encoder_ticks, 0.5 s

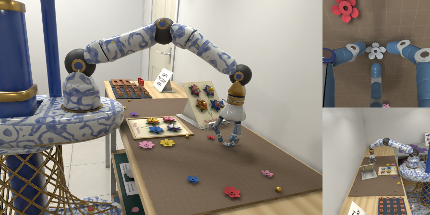R joints 5 61 -37 69 36 62 -13, 593 -243 32, 0 0 -100, 85 -52 0, 36, tips 0 -26 146, 23 13 146, -23 13 147. Torso joints 510. Base. Camera 108 -894 402, 29 90 -32, 96 -28 7
2107,2739,1629,2828,2461,2754,1900,36,0,-26,146,23,13,146,-23,13,147,510,0,0,2048

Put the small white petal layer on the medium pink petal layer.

2108,2743,1631,2828,2463,2750,1901,29,0,-21,147,19,11,147,-17,10,147,510,0,0,2048
